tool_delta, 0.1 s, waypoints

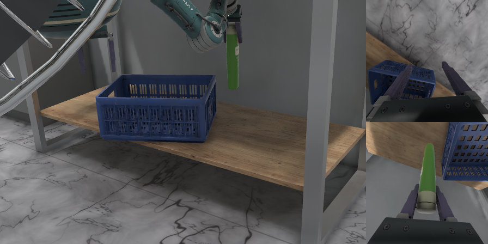R 152 325 1527, 18 82 54, -95 0 31, 38. L -281 359 1357, 0 100 0, -99 0 -14, 80. Camera 682, -2 38 93, 100 6 0

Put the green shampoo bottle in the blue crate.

R493507494499499499462 L500499500
